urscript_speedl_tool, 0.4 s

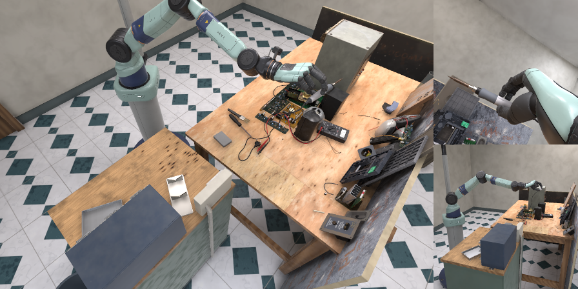R 316 474 553, 71 54 -44, 40 -84 -37, 15, tips 16 32 125, 23 62 125, 6 62 125, -10 43 55, -22 42 51. Camera 827, 0 81 59, 100 0 0

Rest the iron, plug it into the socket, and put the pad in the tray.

speedl(in_tool([-0.127, 0.082, -0.015, -0.08, -0.11, 0.15]), a=5)
rq_move(255)
set_thumb([-0.005, 0.002, -0.002])
set_index([0.000, 0.000, 0.000])
set_middle([0.000, 0.000, 0.000])
set_ring([0.000, 0.000, 0.000])
set_little([0.000, 0.000, 0.000])
